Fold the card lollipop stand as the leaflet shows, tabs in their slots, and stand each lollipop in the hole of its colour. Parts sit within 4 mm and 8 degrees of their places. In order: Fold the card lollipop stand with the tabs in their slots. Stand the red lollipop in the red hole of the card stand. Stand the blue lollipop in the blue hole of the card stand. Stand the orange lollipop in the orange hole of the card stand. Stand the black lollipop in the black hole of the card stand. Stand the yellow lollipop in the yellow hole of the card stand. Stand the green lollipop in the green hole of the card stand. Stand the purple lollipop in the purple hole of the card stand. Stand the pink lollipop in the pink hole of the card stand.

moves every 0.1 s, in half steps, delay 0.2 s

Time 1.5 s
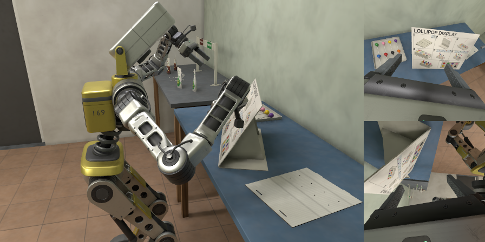C522 R534595506491567574410526466110e493600427 L525564605575561477468504405110e460580665

hold
R500496500 L500494500
R500482500e500482500 L500482500e500482500
R500466500e500464500 L500466500e500466500
R500452500e502454501 L500452500e503454499
R500448500e506456502 L500450500e505452498
R500456500e504460501 L500456500e503458499
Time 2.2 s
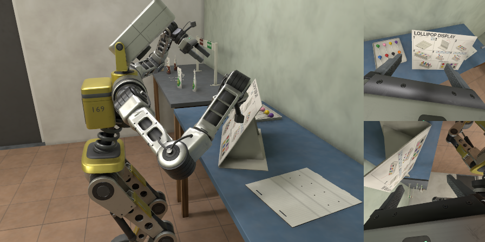C522 R534588506491567574410526466110e494594427 L525557606576561477468504405110e461573665

R500462500e500464500 L500462500e500464500
R500464500e498462499 L500462500e500462500
R500464500e498462499 L500464500e497462501
R500474500e494464498 L500474500e492468503
R500488500e494478498 Le492482503
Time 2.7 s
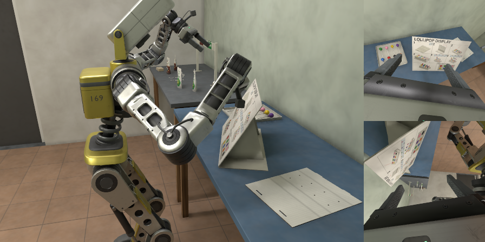C522 R534578506491567574410526466110e494585427 L525547606575561477468504405110e461565665

hold
hold
hold
hold
hold
B500500496
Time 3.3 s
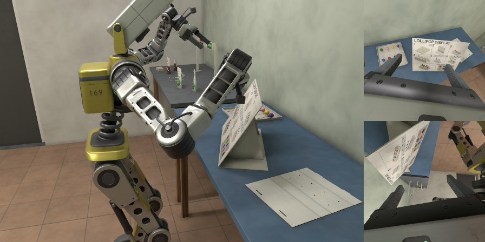C522 R534576506491567574410526466110e493580427 L525545606575561477468504405110e460560665

B500500490
B500500483
B500500476
L501500498 B500500469
R499500497 B500500463
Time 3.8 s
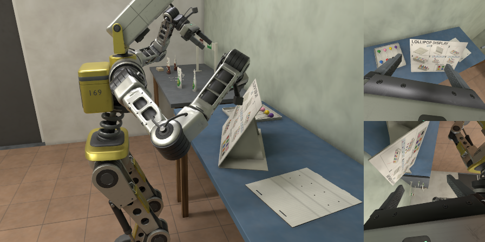C522 R532576502494567574409526469110e490580425 L528545602575561474464504407110e463560665

B500500457
B500500451
B500500445
B500500440
L501498498 B500500435
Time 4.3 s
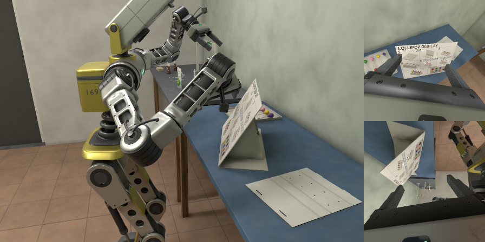C522 R525576486506567574405526484110e473580418 L537545586570561462450504414110e481560658

B500500431
B500500428
B500500424
B500500421
B500500419
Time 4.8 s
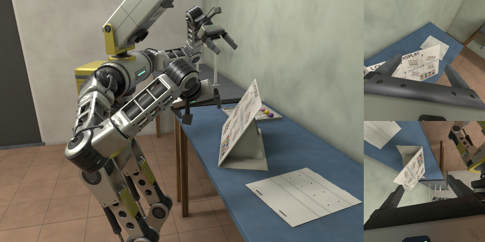C522 R509576464524567570404526509110e441580411 L545545558558561446430504429110e509560642

R498500499 L498500499 B500500417
B500500416
B500500415
L500500500 B500500415
B500500415
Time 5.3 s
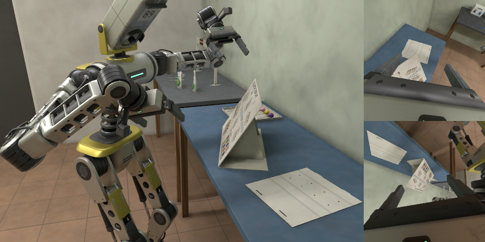C522 R482576444545567559411526538110e402580414 L545545522538561431411504454110e537560614

B500500416
B500500418
B500500420
B500500423
B500500426
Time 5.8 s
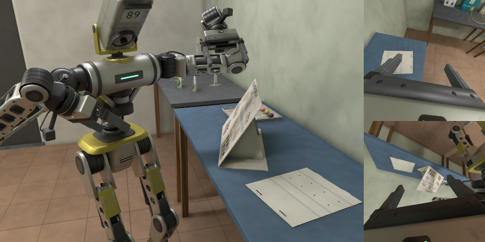C522 R450576433561567543427526563110e364580430 L534545487515561423401504484110e555560577

B500500430
B500500434
B500500438
B500500443
R503500499 L502500501 B500500449
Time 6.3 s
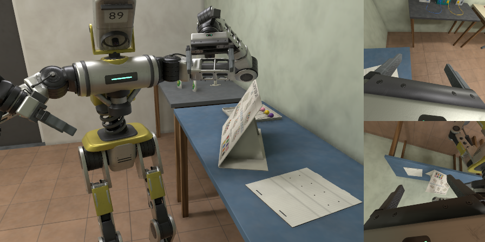C522 R418576432571567523448526582110e333580456 L515545460492561421401504513110e560560536

B500500454
B500500460
B500500467
B500500474
L501500503 B500500480
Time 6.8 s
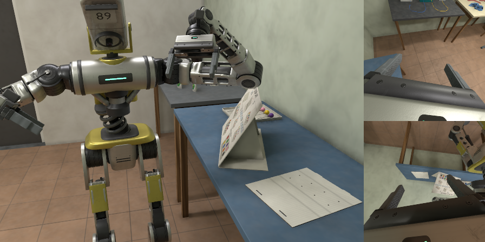C522 R402576435573567512461526588110e323580471 L502545448480561424404504528110e559560518

B500500486
R502500501 L502500501
B504500499
B512500500
B524500500
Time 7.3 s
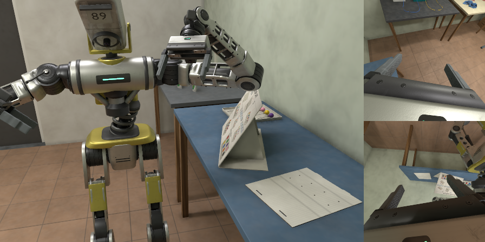C522 R397576437574567508466526590110e318580478 L497545445476561425406504533110e557560510

R500502496 B536500500
B546500500
B554500500
B560500500
B564500500
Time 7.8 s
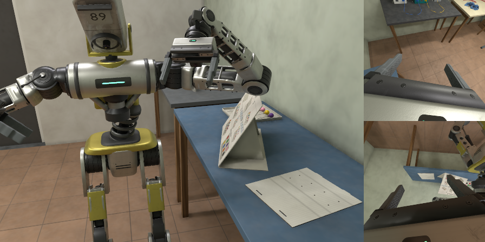C522 R401576420574567508466526590110e321580464 L501545428476561425406504533110e560560496

B566500500
B566500500
B564500500
B560500500
B554500500
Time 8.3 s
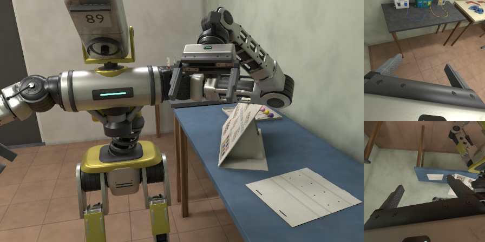C522 R408576382574567508466526590110e330580423 L508545390476561425406504533110e569560455

B546500500
B537500500
B526500500
B515500500
B505500501
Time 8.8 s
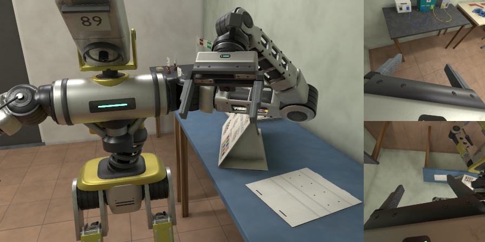C522 R413576359574567509466526590110e335580401 L513545367476561425406504533110e573560433

B500500504
B499500509
B500500514
B500500519
B501500524
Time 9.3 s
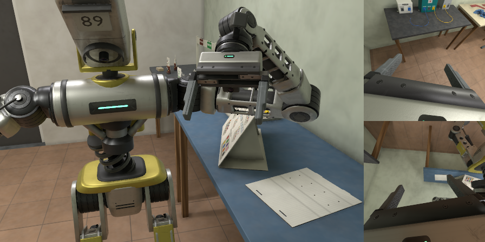C522 R415576358574567510465526590110e336580398 L515545368478561424405504531110e574560433

R502500501 L501500503 B501500530
L502500501 B500500535
B500500539
B500500543
B500500548
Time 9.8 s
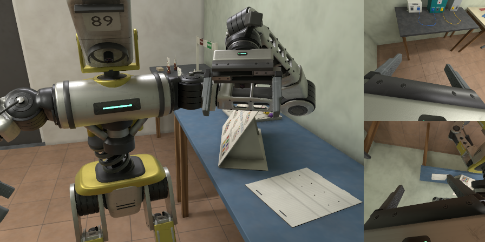C522 R427576355572567518455526586110e342580387 L525545375486561422402504521110e576560446

B500500553
B500500557
B500500560
B500500564
B500500567
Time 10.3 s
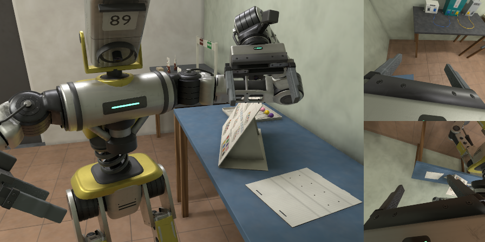C522 R447576353567567531439526575110e358580369 L540545392501561421400504502110e577560470

R502500501 L501500503 B500500571
B500500574
B500500576
B500500578
B500500581
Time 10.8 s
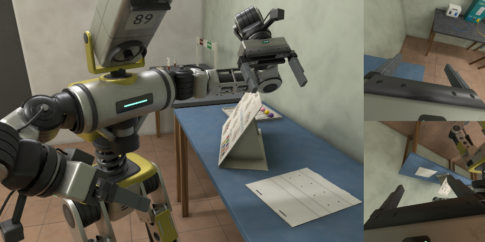C522 R476576357557567548422526557110e385580349 L555545419522561424403504475110e570560503

B500500583
B500500584
B500500585
B500500586
B500500587
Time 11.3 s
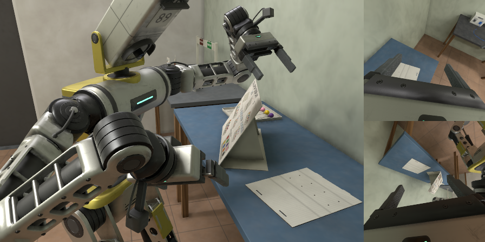C522 R509576372538567564407526527110e429580334 L563545457546561436417504444110e546560544

B500500587
B500500587
B500500587
B500500586
B500500585
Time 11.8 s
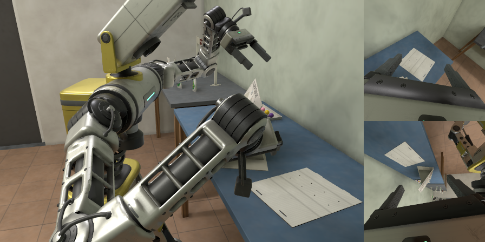C522 R532576394517567572403526499110e463580333 L559545491563561452437504423110e521560567

B500500584
B500500582
B500500580
B500500578
B500500576
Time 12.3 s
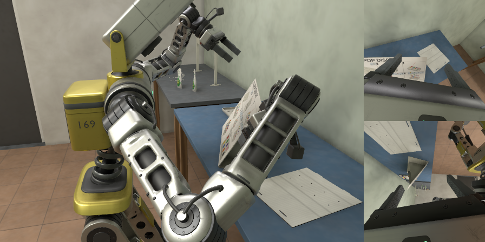C522 R549576424494567574409526469110e502580345 L544545524575561474464504407110e484560585

B500500573
B500500570
B500500566
B500500563
B500500559
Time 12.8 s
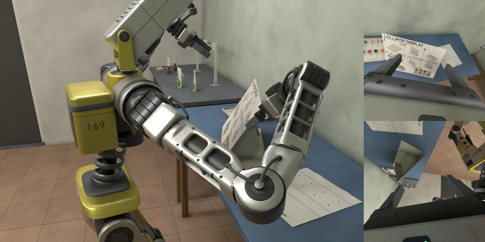C522 R555576455472567569422526443110e537580369 L521545550579561497493504400110e442560590

B500500556
B500500551
L503500499 B500500547
R501500498 B500500542
B500500538
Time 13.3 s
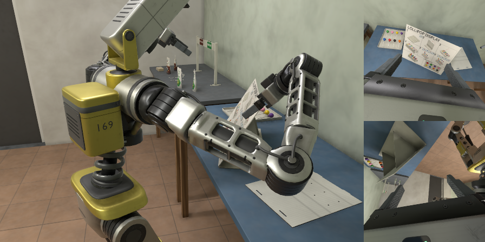C522 R554576476460567563434526430110e551580385 L503545562578561512512504401110e420560587

B500500533
B500500528
B500500523
B500500518
R501500498 B500500512
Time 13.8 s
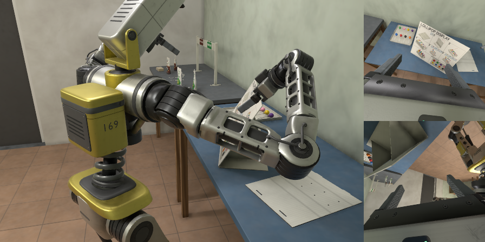C522 R552576489452567557443526422110e561580400 L490545568576561522525504403110e403560582

B500500507
L503500499
hold
hold
hold
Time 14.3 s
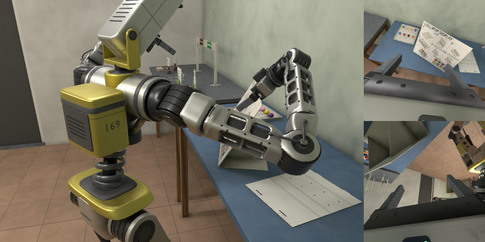C522 R551576492450567555446526420110e563580404 L487545569575561524528504404110e398560580

R519506501496502499500 L523514481504506500500
R538514502493504497500 L550528461509512499500
R556522505489506496500 L572542442516518498500
R565530504487510495500 L581552431522524498493
R567536505483512493500 L583558421525528497500
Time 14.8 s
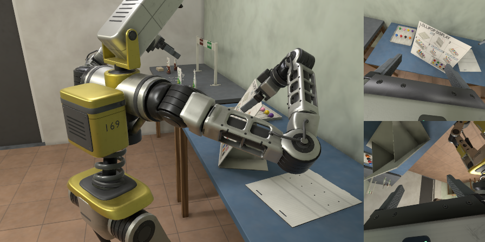C522 R558578493453571553444523420110e564580407 L496550562577559522520510403110e407562582

R567542505480514492500 L582558418527532498481
R564546506477514493500 L578560417529536496500
R562548505475516492500 L574562415532538495481
R561550504474516490500 L570566414536542495500
R559552504472518489500 L569568413538544496477
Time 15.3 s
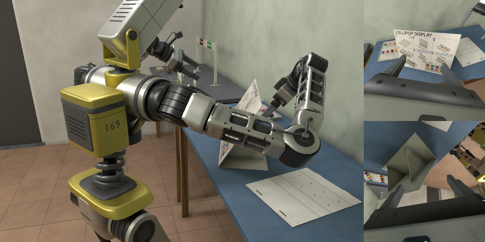C522 R574589494462581545437513424110e566580412 L516564542584553514495533406074e424568581

R554556504470518488500e508488529 L565570412540546496500e557526481
R552558505470520488500e509486527 L560572412543550495478
R552558503470520488500 L556576412545552496500
R550560505472518489500 L554578412545552496484
R546562503472518489500 L553580414545550494500
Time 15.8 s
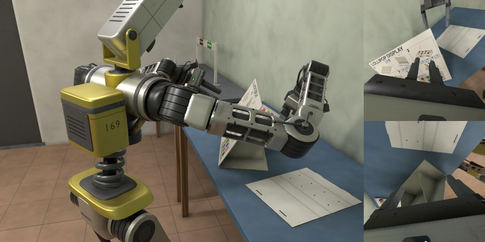C522 R589603495477594526425500434110e568578421 L533583518588548495461565434025e441576576

R544562502474516490500 L550584417545550496492
R543562504476514490500 L549588420543550495500e557496464
R541562505480514492500 L551592425540548496500e558494461
R537564504483512493500 L552598434537542498500e562496451
R535564505486510492500 L555602442533536498500e560502446
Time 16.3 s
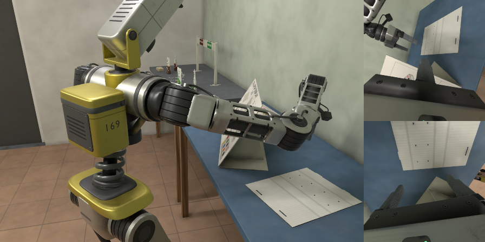C522 R602622496489599503415492448110e569580435 L548608493582551474445584494000e460579565

R530566505490506494500 L556604455525528497500e551518441
R524568505494502498500 L556604468516518498500e539534440
R516560502498502499500 L547592484507510498500e524538449
R510548502 L536576497502502501500
R504532501 L525554508
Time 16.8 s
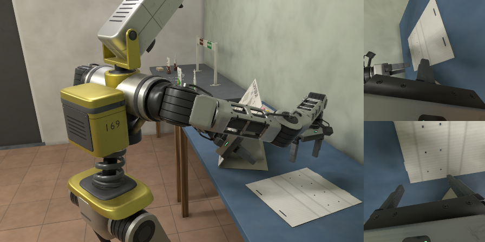C522 R609638497492600496412491453110e567582444 L561633481576556466449583522000e471582552

R502522501 L516536508
R500510500 L508518507
hold
hold
R500500500
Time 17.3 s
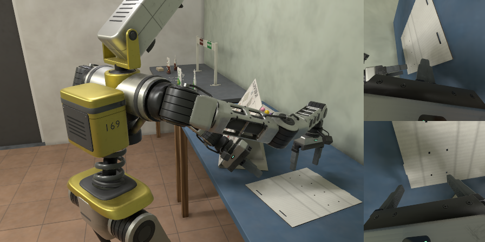C522 R610645498492600496412491453110e566585447 L566644482576556466449583523000e473589545

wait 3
R496520499 L505522509
R491538494 L509540516e491530490
R491538494 L505540510e487534489
R493526497 L500526504e488526491
R489512496 L499522502e493522491
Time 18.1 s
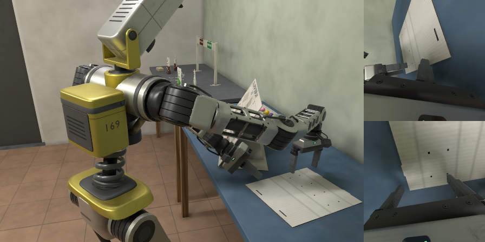C522 R609649497492600496412491454110e565586446 L567648484576556466449583522000e472592544

R483510493 L499528502e493522491
R487504495505500509500 Le497514492
R493496497512500513500 L499526502
R492492499521504519500
R491490501526510521500
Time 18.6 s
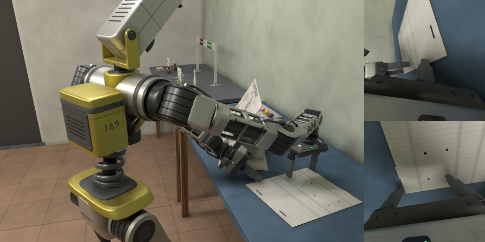C522 R607651496493600499412493454110e565588442 L567650484577554466451584522000e470597543

R490488503530516522500
R488486504530518522500
R488484504527516519500
R487484501521512517500
R488482497511506515500
